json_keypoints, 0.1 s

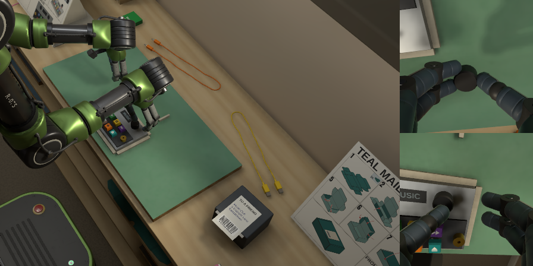R 465 -125 85, 3 -11 -99, 26 -96 12, 34, tips 0 -27 147, 12 24 147, -12 23 146. L 502 81 85, 0 1 -100, 21 98 1, 17, tips 0 19 145, 12 -14 146, -12 -16 146. Base. Camera -7 -851 1215, 42 42 -80, 80 -60 10
{"right": {"points": [461.1, -111.8, 204.3, 457.5, -99.6, 81.9, 471.5, -151.3, 88.3], "thumb": [0.0, -27.3, 146.7], "index": [11.5, 24.3, 146.8], "middle": [-11.5, 23.3, 146.3]}, "left": {"points": [502.5, 79.7, 204.9, 505.9, 98.6, 85.0, 498.3, 62.7, 84.8], "thumb": [0.0, 18.6, 144.7], "index": [11.5, -13.8, 146.4], "middle": [-11.5, -16.4, 146.4]}, "base": [0.0, 0.0, 0.000]}

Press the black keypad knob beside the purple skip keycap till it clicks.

{"right": {"points": [461.7, -154.4, 213.5, 456.9, -138.4, 91.8, 470.3, -188.4, 95.8], "thumb": [0.0, -25.9, 145.9], "index": [11.5, 24.4, 146.7], "middle": [-11.5, 23.4, 146.2]}, "left": {"points": [467.1, 13.7, 202.2, 471.9, 23.7, 82.2, 462.2, 3.8, 82.2], "thumb": [0.0, 12.5, 142.6], "index": [11.5, -8.6, 144.8], "middle": [-11.5, -10.0, 144.4]}, "base": [-0.2, 0.1, 0.000]}
